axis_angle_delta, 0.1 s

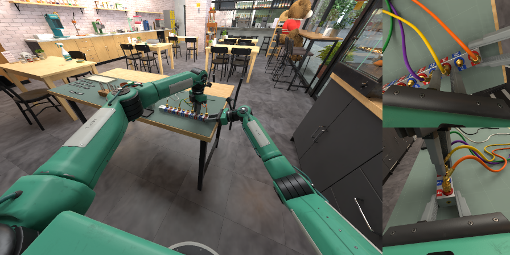R 767 90 20, 12 92 -38, 99 -13 0, 35. L 781 161 50, 0 0 -100, -69 -73 0, 18. Camera 139 23 470, 74 20 -64, 26 -97 0

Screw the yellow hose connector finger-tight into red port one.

right position: 0.0 0.0 0.0; rotation: -0.81 0.56 0.21 0.1; gripper: 2.4
left position: 0.0 0.0 0.0; rotation: -0.02 0.01 1.00 0.7; gripper: 3.0
